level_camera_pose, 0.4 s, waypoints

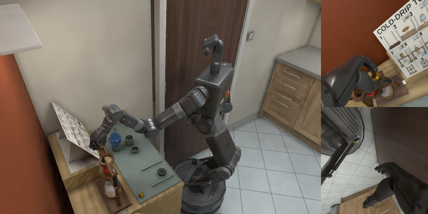R 362 1338 1554, 90 42 -8, -32 80 51, 96, tips 15 -12 123, 21 106 124, 4 106 125, -13 107 122, -28 104 102. L -331 945 922, 0 100 1, 84 0 54, 28, tips 16 -25 124, 24 -68 125, 7 -68 125, -10 -41 57, -22 -41 52. Base. Camera 2055, 0 59 80, 100 0 0
R590835639590542492468580551096t500500500i500500500m500500500r500500500l500500500 L417736480500600501584500554028t500500500i500500500m500500500r500500500l500500500 B500500500

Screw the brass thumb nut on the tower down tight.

L417736480500600500523500597010t500496500i499503500m500504500r500500509l501502508
